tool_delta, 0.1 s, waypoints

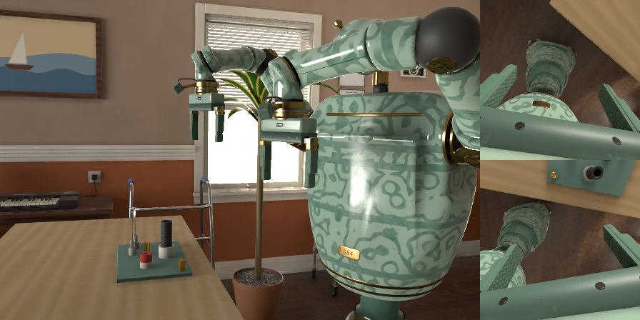R -95 50 1140, 0 100 0, -64 0 77, 110. L 97 116 805, 0 100 0, -64 0 77, 110. Base. Camera 432, 0 10 99, 100 -2 0

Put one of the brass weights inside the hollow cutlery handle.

R499500500500500500500 L500500500 B524507500
